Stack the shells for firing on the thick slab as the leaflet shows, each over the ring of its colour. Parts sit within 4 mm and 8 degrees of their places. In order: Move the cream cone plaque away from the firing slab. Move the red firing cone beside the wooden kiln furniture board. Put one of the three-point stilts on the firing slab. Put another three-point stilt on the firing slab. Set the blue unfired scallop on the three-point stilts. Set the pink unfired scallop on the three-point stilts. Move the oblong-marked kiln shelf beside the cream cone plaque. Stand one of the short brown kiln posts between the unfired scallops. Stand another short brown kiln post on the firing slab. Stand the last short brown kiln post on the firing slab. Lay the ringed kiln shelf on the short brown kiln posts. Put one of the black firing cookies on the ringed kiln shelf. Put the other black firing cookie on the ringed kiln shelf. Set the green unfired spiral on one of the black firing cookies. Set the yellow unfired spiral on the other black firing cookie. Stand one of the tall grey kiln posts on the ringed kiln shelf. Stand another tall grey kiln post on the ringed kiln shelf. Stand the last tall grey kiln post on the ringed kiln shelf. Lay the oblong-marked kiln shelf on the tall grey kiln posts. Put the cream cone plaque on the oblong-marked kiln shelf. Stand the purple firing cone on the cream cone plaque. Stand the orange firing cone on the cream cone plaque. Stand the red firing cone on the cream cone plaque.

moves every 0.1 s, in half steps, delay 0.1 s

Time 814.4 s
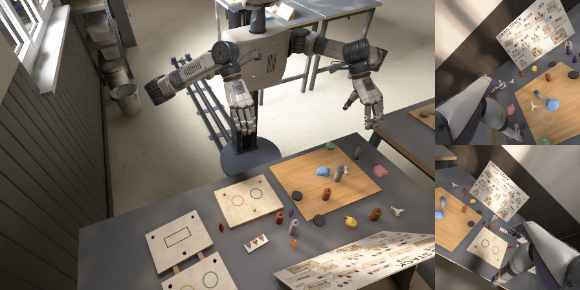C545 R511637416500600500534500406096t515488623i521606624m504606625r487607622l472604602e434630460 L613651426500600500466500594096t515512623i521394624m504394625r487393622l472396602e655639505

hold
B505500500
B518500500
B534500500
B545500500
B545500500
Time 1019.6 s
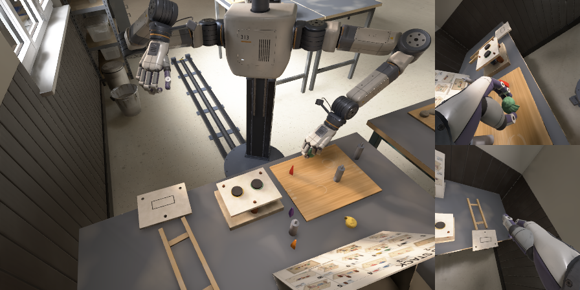C545 R448608429500600500461500408000t565595580i523581605m505584611r487579606l468569591e406601503 L581699429500600501586499551033t515478624i523430625m506429625r490458557l478459552e667614474

L459488473500458500500
L459488471500458500500
L460488472498458501500
L459490473498458501500t499493499i500503500r500499500e458508440
L459490475500458500500e456508439
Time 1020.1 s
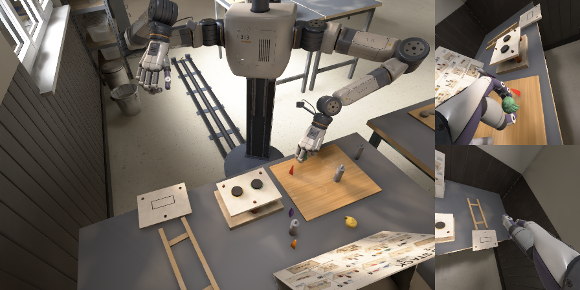C545 R447608429500600500461500408000t565595580i523581605m505584611r487579606l468569591e406601503 L570696422500600500563500578033t515478624i523430625m506429625r490458557l478459552e661617462

L459488473500460500500
L461490474500460500500
L461490474500460500500
L459488475500458500500
L459488475500458500500
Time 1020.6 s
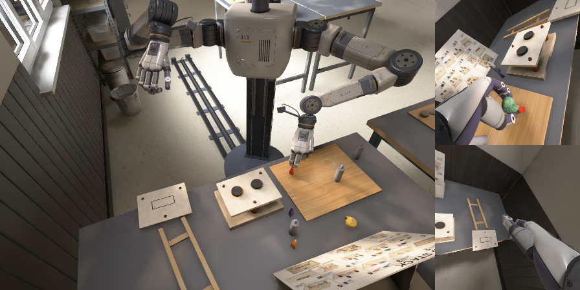C545 R447608429500600500461500408000t565595580i523581605m505584611r487579606l468569591e407601503 L560693416500600500532500595033t514478624i524431626m506429625r490458558l478459552e648620448

L459490473502460499500
L459490475501462497500
L459490473499460498500e423508455
L459490475500460500500e426502460
L459488473500460500500
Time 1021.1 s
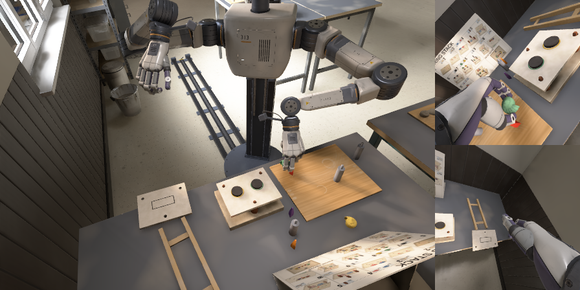C545 R448608429500600500461500408000t565595580i523581605m505584611r487579606l468569591e407601503 L550691409500600500497500600033t514478624i524431626m506429625r490458558l478459552e630623436

L459488475500460500500
L459490475500460500500
L459490475499460498500
L459490473499460498500t501493499i500503499
L459490475500460500500
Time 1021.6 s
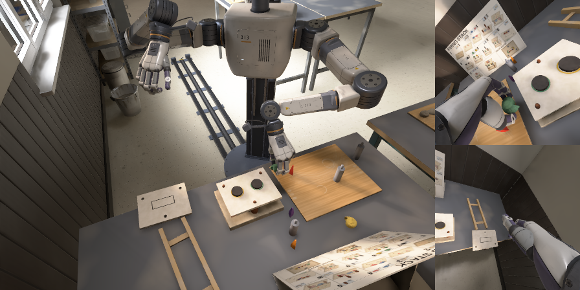C545 R448608429500600500461500408000t565595580i523581605m505584611r487579606l468569591e406601503 L539688403500600500462500592033t514478624i524431626m506429625r490458558l478459552e612626428

L459490475500460500500
L459488475500460500500e426490489
L459490475499460498500e422472488
L462490476497460499500e425460491
L469492481500460500500e431460495
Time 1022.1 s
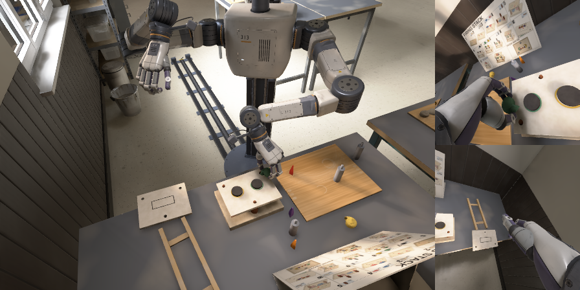C545 R448608429500600500461500408000t565595580i523581605m505584611r487579606l468569591e406601503 L529685396500600501432500573033t514478624i524431625m506429625r490458558l478459552e593625425

L477494484500464500500e442464499
L478498486500470500500e445474502
L478508486500480500500e458486504
L480522485e462502505
L486524489
